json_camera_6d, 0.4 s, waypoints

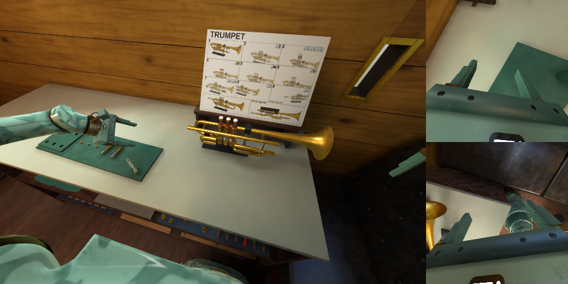R 423 108 286, 0 68 74, 26 71 -65, 110. L -335 -31 614, 58 17 80, 7 97 -25, 78. Base. Head 15 48. Camera 525, 0 -67 -74
{"right": {"position": [0.423, 0.108, 0.286], "rotation": [0.966, -0.188, 0.175, 0.257, 0.712, -0.653], "gripper": 0.110}, "left": {"position": [-0.335, -0.031, 0.614], "rotation": [0.811, -0.198, -0.551, 0.066, 0.966, -0.251], "gripper": 0.078}, "base": [0.000, 0.000, 0.000], "head": [0.261, 0.839]}

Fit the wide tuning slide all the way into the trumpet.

{"right": {"position": [0.423, 0.108, 0.286], "rotation": [0.966, -0.188, 0.175, 0.257, 0.712, -0.653], "gripper": 0.110}, "left": {"position": [-0.388, -0.026, 0.611], "rotation": [0.772, -0.628, -0.099, 0.513, 0.708, -0.485], "gripper": 0.078}, "base": [0.000, 0.000, 0.000], "head": [0.258, 0.839]}
